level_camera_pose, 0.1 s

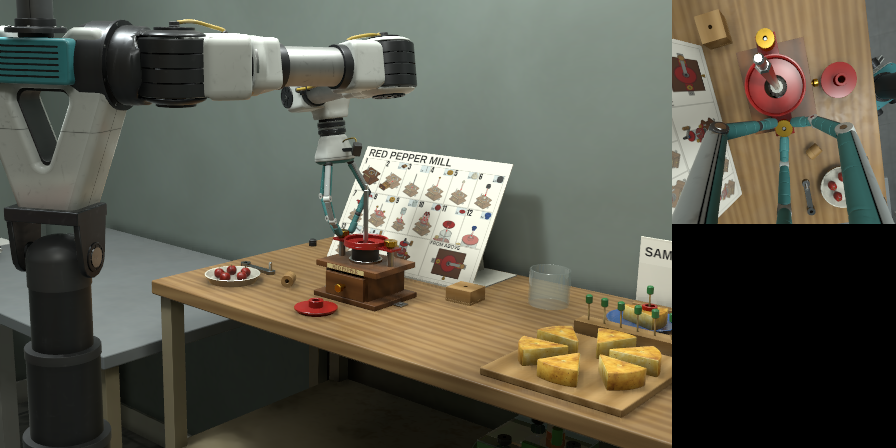R 18 431 1908, 11 99 -10, -99 10 -11, 22, tips 0 -18 199, 16 8 199, -14 9 199. Base. Camera 566, 0 21 98, 100 -1 0
R505608727511599490401510489022t500500500i500500500m500500500 B500500500

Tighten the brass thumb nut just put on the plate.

R504608727512599489413516547008t500505499i491499498m506493498
